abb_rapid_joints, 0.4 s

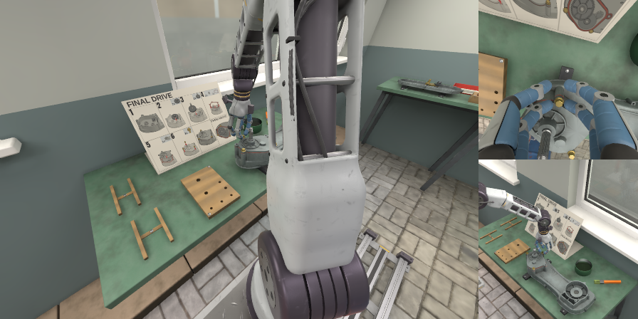R joints 30 23 103 3 53 42, 776 -253 124, 4 3 -100, 28 -96 -2, 18, tips 18 -17 147, 18 17 147, -18 17 146, -18 -17 147. Torso joints 328. Base. Head -39 40. Camera 303 136 490, 59 -48 -64, -63 -77 0
MoveAbsJ [29.6,22.7,103.4,3.3,53.0,42.4], vmax, fine, tool0;
g_MoveTo 18.2;
Set_thumb [18.4,-17.1,146.6];
Set_index [18.4,17.1,146.6];
Set_middle [-18.4,17.4,146.4];
Set_ring [-18.4,-17.0,146.8];
Set_torso [328.2];
Set_base [0.0,0.0,0.0];
Set_head [-39.3,40.1];

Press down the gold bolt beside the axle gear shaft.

MoveAbsJ [29.9,23.0,103.0,4.9,54.9,18.6], vmax, fine, tool0;
g_MoveTo 7.6;
Set_thumb [18.4,-11.1,146.6];
Set_index [18.4,12.1,146.6];
Set_middle [-18.4,12.4,146.4];
Set_ring [-18.4,-11.9,146.8];
Set_base [0.0,-0.1,0.0];
